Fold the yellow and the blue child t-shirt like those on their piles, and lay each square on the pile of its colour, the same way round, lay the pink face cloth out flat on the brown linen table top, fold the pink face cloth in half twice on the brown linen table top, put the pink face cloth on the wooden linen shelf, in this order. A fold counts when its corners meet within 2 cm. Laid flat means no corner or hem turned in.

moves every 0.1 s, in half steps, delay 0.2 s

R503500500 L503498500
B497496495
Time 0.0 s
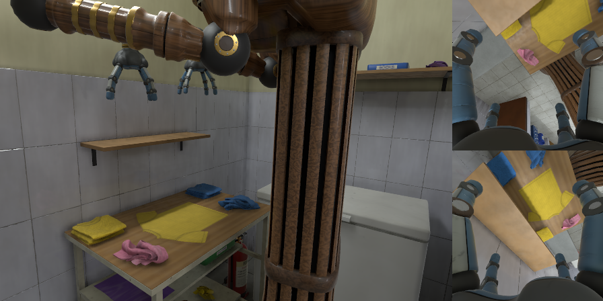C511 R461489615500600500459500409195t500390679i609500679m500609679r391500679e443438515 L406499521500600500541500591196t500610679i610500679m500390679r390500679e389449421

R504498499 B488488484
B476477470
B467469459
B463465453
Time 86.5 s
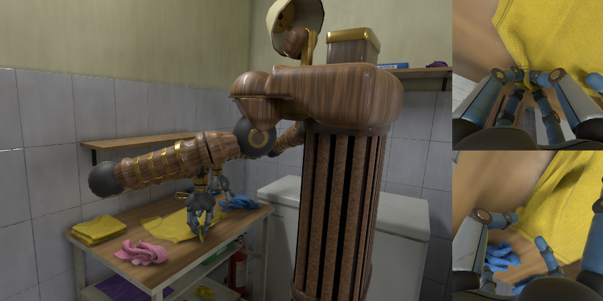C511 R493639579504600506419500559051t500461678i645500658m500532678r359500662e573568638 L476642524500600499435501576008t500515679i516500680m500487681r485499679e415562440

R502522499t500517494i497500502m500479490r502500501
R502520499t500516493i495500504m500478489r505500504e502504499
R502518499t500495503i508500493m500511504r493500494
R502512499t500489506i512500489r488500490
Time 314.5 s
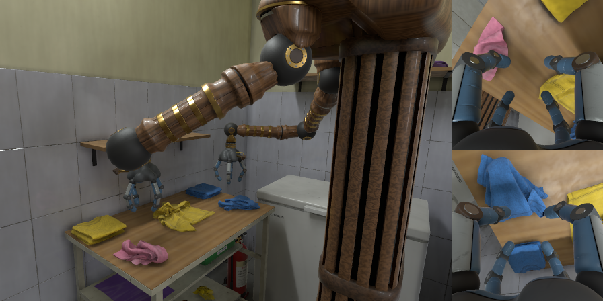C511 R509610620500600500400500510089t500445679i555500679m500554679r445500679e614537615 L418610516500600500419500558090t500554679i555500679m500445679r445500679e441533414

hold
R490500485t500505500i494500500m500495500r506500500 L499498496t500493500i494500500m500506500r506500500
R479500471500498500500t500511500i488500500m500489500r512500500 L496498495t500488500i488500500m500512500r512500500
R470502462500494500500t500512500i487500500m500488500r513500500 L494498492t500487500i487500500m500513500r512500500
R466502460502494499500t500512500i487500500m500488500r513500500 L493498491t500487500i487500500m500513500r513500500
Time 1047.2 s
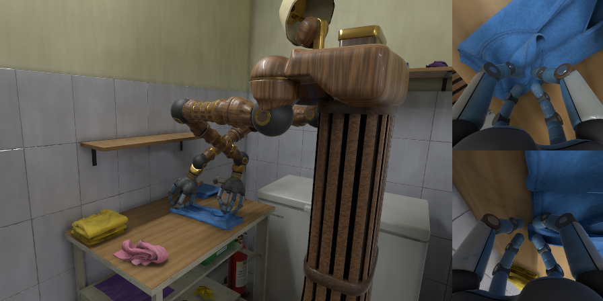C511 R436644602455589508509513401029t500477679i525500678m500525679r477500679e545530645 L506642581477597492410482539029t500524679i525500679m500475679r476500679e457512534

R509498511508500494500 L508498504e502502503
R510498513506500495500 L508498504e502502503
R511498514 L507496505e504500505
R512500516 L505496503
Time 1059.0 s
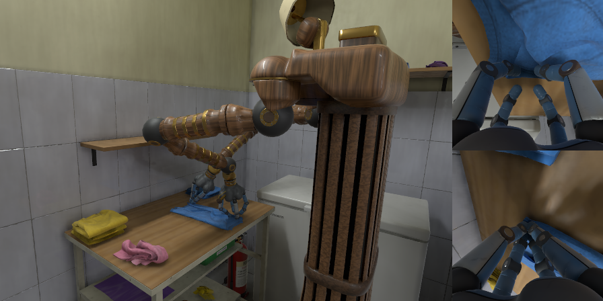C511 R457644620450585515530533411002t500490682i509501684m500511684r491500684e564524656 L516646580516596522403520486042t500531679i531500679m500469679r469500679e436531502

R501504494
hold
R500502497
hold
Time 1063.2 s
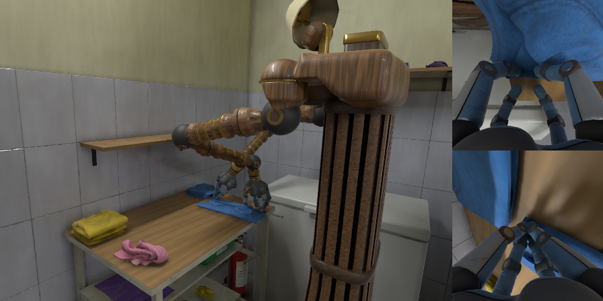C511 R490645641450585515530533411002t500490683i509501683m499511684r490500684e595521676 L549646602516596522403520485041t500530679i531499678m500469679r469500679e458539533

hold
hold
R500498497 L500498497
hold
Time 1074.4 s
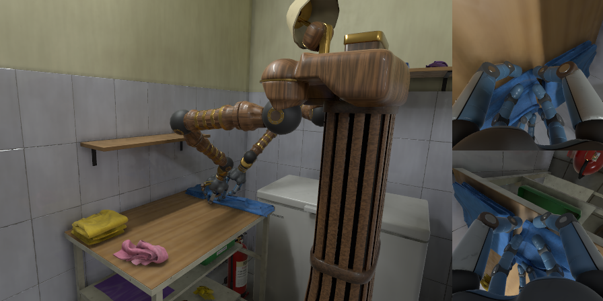C511 R506645665450585515532534412031t500474679i526500679m499525678r474500679e611512679 L482645634470585543406466502032t500526679i527500679m499475679r474500679e456524533

R502502493t500505500i494500499m501495500r506500499 L505502496t500495500i494500500m501504501r506500500
R502502493t500505500i494500499m501495500r506500499 L506502495t500495500i494500500m501504501r506500500
R503502495t500505500i494500500m501495500r506500500 L505504496t500495500i494500500m501504501r506500500
R503502495t500505500m501496500 L505504496t500495500i493500499m501505500r506500499
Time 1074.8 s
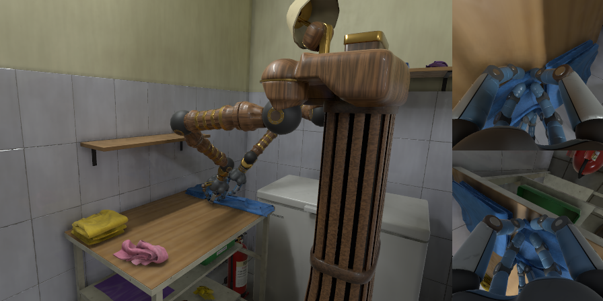C511 R506646664450585515532534412019t500480679i519500679m499519679r480500679e612513679 L483646634470585543406466502019t500520679i520500680m499481679r479500679e456525533

R503502495t500505500i495500500m501496500r505500500 L505502496t500495500i493499499m502505500r506500499
R502502493t500505500i494500500m502496501r506500500 L505502496t500494499i493499499m502505500r506500499
R502500493t500505500i494500500m502496501r506500500 L505502496t500494500i493499499m502505500r505500500e505500506
R503500495t500506499i494501499m502496500r507500499 L505500496t500495500i493499499m502505500r506500500e505500506
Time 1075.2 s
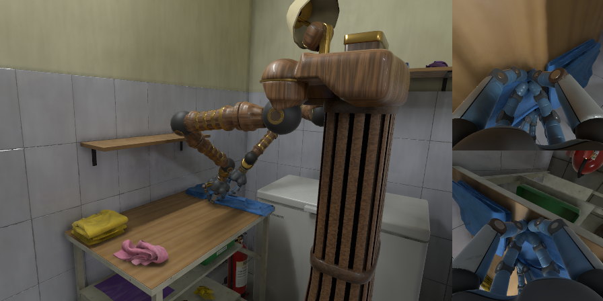C511 R507647663450585515532534412007t500486679i514499679m498513678r486500679e612514679 L484647633470585543406466502007t500514679i514501680m498487679r486500679e456526534

R502500496t500506499i491501500m502494499r509500500 Lt500494499i498498498m503506500r507499499e504502505
R502498496t500507499i491501500m502493501r510501499 L503500498t500492499i498498498m503508501r510499500
Rt500507500i497501498m502492501r511501498 L503498498t500491500m503509500r511499499
R500500497t500510499m502490499 Li494498497r512499497
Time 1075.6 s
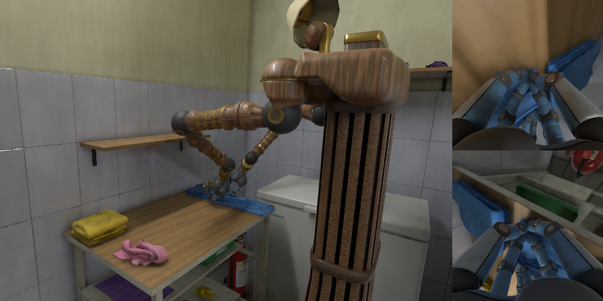C511 R507646663450585515532534412002t500489681i511499682m498511680r487499683e613513679 L485646633470585543406466502001t500510680i514502681m498490681r487501682e456525534

R499500498t500509495i486502495m502489495r515501494 Lt500490494i488498495m502513494r516498493
Rt500512492i479501492m502484492r521501490 L502502499t500487491i483498492m502518491r522498490
Rt500514490i475500489m501481490r525501487 Lt500485490i481498491m502521489r524498488
hold
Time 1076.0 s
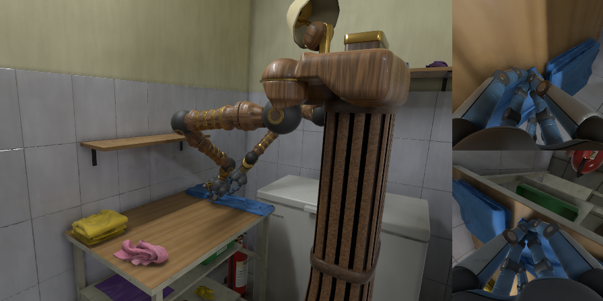C511 R507646663450585515532534412000t500490683i511500684m499507682r487498685e613513679 L485646633470585543406466502000t500510683i513502681m498491683r488502685e456525534

Ri478501489
hold
hold
R500494497 L500496497
R500490497 L500490497
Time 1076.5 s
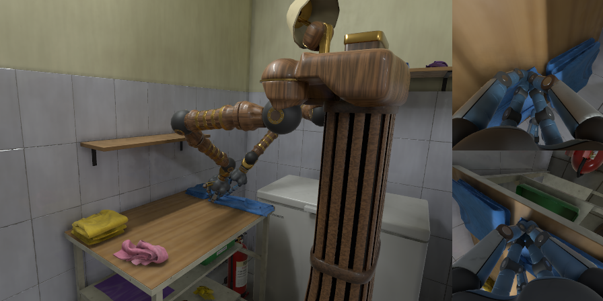C511 R507646663450585515532534412000t500489682i510499684m498505682r488497684e613513679 L485646633470585543406466502000t500509682i512502681m498491683r488502684e456525534

R499486498t500515492i480501490m502485493r522503489 L502488499
R500484497t500512494i484501493m502490495r518503492 L502486499
R500484497m502490495 L500484497
R500486497t500512494i483501492m502487494r519503491 L500484497
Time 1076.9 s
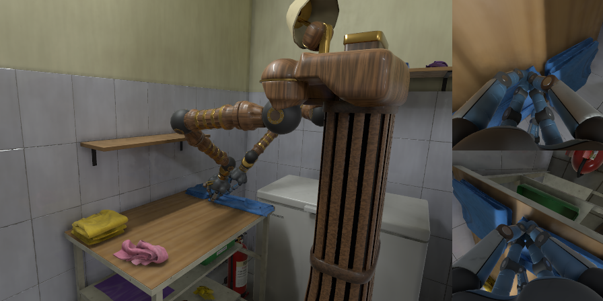C511 R507644663450585515532534412000t500489682i510499684m498507682r488497685e613511679 L485644633470585543406466502000t500509681i512501681m498491683r488501684e456523534

R500486497t500513493i481500491m501485493r520502490 L500486497
R500486497t500513493i479500490m501484492r522502490 L500488497
Rt500514492i478500489m501482491r523502488 L500490497
Rt500515492i477500489m501482491r525502488
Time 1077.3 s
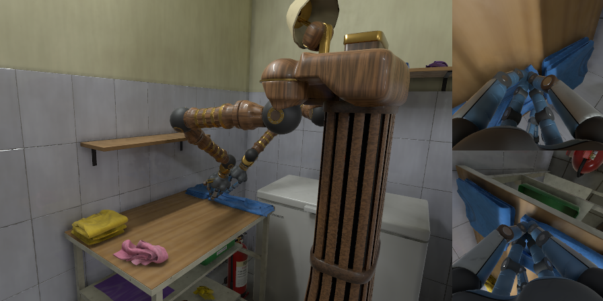C511 R507641663450585515532534412000t500490682i511500684m499507682r488498685e613508679 L485641633470585543406466502000t500509681i512501681m498491683r488501684e455521533

R500498497t500504497i495500495m501499497r506502495
Ri496500495m502500496r505501495
hold
Rt500504497i493499495m502497496r508500494
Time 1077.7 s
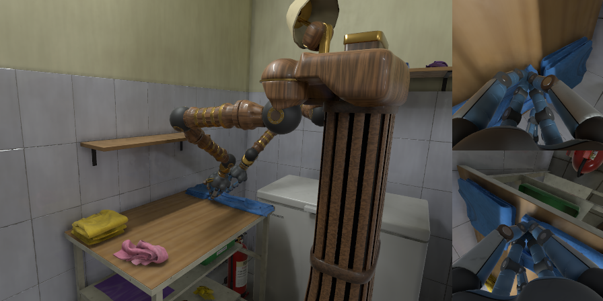C511 R507641663450585515532534412000t500490681i512500683m499509682r487498684e613508679 L485641633470585543406466502000t500509681i512501681m498491683r488501684e455521533

Rt500505497i492498495m502494496r509500494
Rt500505497i490498495m502493496r510500494
Ri490498494m502492496r511500494
R499498498t500501498i494498495m501497497r507500495
R499498498500502500500t500488500i508498498m501510500r493500498
R496496498t500476500i522498499m501519498r481500498
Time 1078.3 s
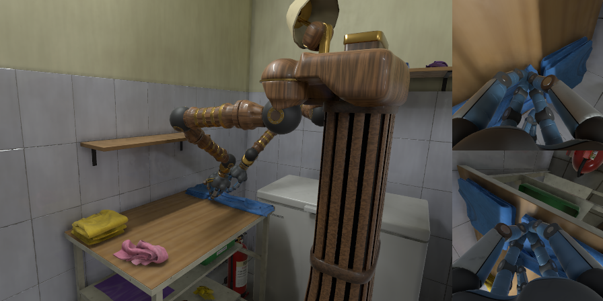C511 R507641663450585515532534412000t500491680i512501682m499509680r487500682e613508679 L485641633470585543406466502000t500509681i512501681m498491683r488501684e455521533

R496496498t500478499i525499499m501525501r476500498
R496496498t500482499i519500499m500522500
R496496501497502500500m500513501r489500500
R496494501i503500500
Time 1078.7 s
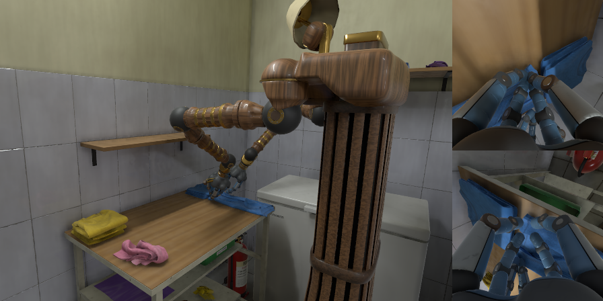C511 R506640663450585515531534411039t500469679i532499679m500528679r470499679e612508679 L485641633470585543406466502000t500509681i512501681m498491683r488501684e455521533

R494494499
R494496499500502500500i500501500
R494496499t500501500r501501500
R496496498i499501500
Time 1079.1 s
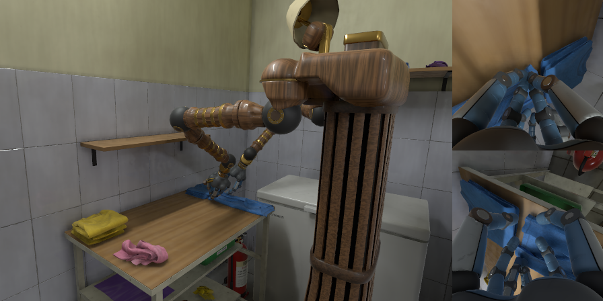C511 R505640663450586514530533410054t500463678i537499679m500536679r463499679e610507679 L485641633470585543406466502000t500509681i512501681m498491683r488501684e455521533

R496496498498502501500
R496496498
R496496498
hold
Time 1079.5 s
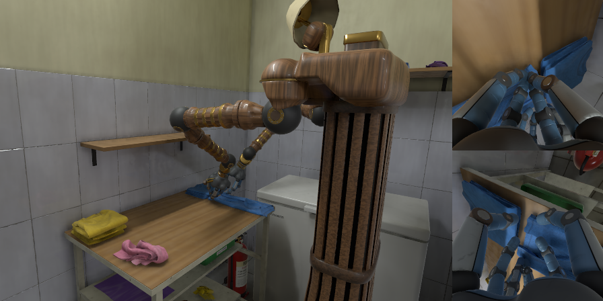C511 R504639664450586514529532410053t500464678i536500679m500536679r464500679e610507679 L485641633470585543406466502000t500509681i512501681m498491683r488501684e455521533

hold
hold
R502502499
R502508499
R500512497
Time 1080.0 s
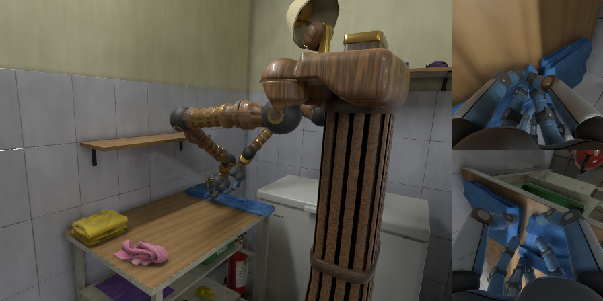C511 R503639664450585514529532410053t500464678i536500679m500536679r464500679e610507679 L485641633470585543406466502000t500509681i512501681m498491683r488501684e455521533

R500512497
R500512497
R502512496501500502500
R502510496
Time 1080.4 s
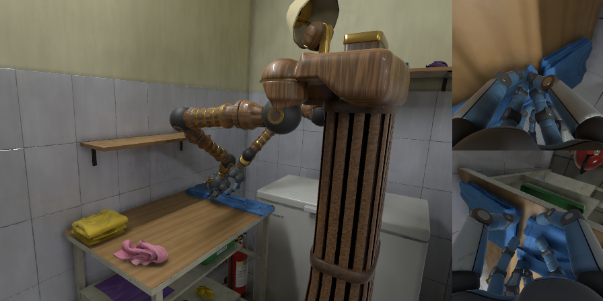C511 R503642664450586514529532410053t500464678i536500679m500536679r464500679e610510679 L485641633470585543406466502000t500509681i512501681m498491683r488501684e455521533

R502508499
hold
hold
hold
